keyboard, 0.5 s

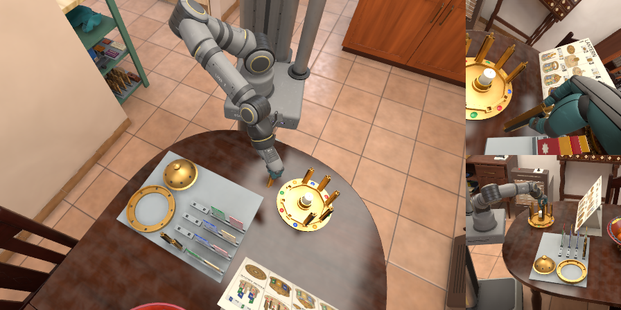R 102 697 330, -1 100 -1, 44 0 -90, 3, tips 13 28 104, 13 50 106, 5 38 55. Base. Camera 918, -2 87 49, 100 2 0

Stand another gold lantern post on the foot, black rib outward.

> d63 f58 w24 q7 x3
